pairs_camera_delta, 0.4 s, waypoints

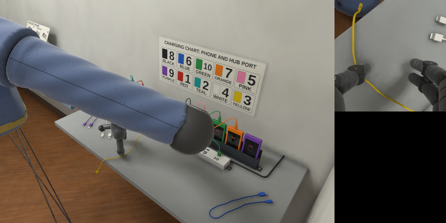R -221 159 1182, -5 67 74, -14 -74 66, 71, tips 0 -47 176, 15 46 178, -15 47 178. Base. Camera 1661, 1 -84 -54

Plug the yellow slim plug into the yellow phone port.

position x=+43 y=+20 z=-29 rotation rx=+0.5 ry=-0.1 rz=+0.1 grip=+3 thumb thumb_x=+0 thumb_y=-4 thumb_z=+0 middle middle_x=+0 middle_y=+0 middle_z=-1 | base forward=+0 left=+0 turn_left=+0.0
